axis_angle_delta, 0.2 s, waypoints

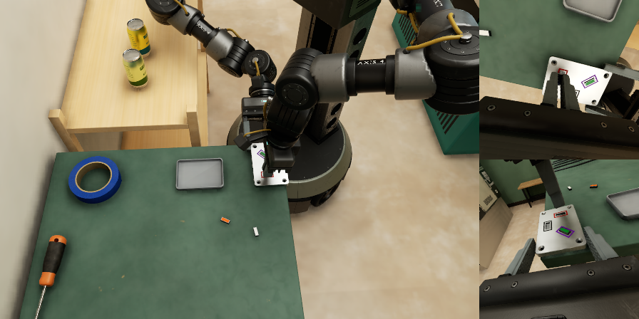R 438 258 14, 57 76 -31, 80 -60 0, 80. L 496 321 41, 12 -8 -99, -57 -82 0, 7. Camera 859 633 816, -36 -41 -84, -76 65 1

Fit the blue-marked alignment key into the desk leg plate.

right position: 0.0 0.0 0.0; rotation: -0.74 -0.65 -0.16 0.1; gripper: 6.6
left position: -0.5 -0.4 -1.1; rotation: -0.25 0.21 -0.95 1.6; gripper: 0.0
